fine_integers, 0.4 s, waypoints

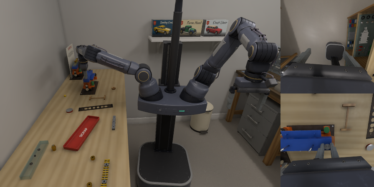R -168 -685 148, -1 0 -100, 97 23 -1, 20. L 494 236 321, 0 0 -100, 0 -100 0, 110. Base. Camera 1123 -156 697, -88 -5 -47, -6 100 1
-16817,-68531,14786,-19463,-24592,51,1965,49414,23634,32145,-31405,0,14,11000,0,0,0

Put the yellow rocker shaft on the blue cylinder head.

-16743,-68475,14750,-18959,-25001,32,3465,49454,23664,32122,-31411,-2,28,11000,3,-1,2
